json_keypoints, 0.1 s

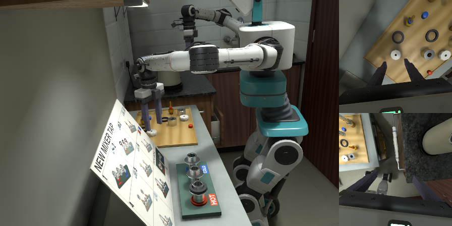R 400 -240 1070, 0 0 -100, 0 -100 0, 128. L 500 285 905, 0 0 -100, -45 -89 0, 64. Base. Camera 188 1274 1367, 22 -90 -37, -98 -20 -9
{"right": {"points": [400.0, -240.3, 1190.3, 400.2, -166.5, 1070.2, 400.1, -314.5, 1070.4]}, "left": {"points": [500.7, 284.5, 1025.5, 481.4, 247.1, 905.6, 519.0, 321.9, 905.4]}, "base": [0.0, 0.0, 0.000]}

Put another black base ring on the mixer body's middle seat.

{"right": {"points": [400.1, -240.5, 1190.2, 400.1, -166.5, 1070.2, 400.0, -314.5, 1070.2]}, "left": {"points": [536.8, 253.0, 1017.5, 518.7, 214.7, 897.6, 555.7, 289.9, 897.3]}, "base": [-0.2, 0.0, 0.000]}
